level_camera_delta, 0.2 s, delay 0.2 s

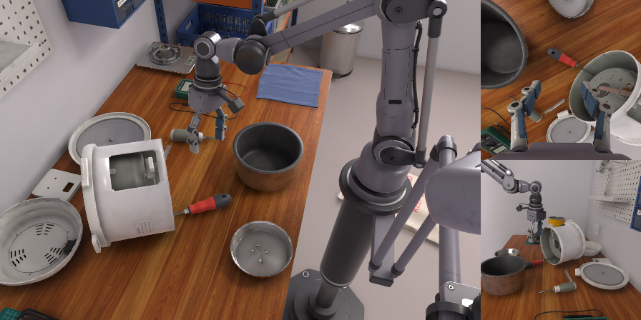R -78 667 653, -5 97 -22, -66 -20 -72, 74. Camera 868, 0 75 66, 100 0 0

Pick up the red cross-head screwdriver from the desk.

R492530487507466504496
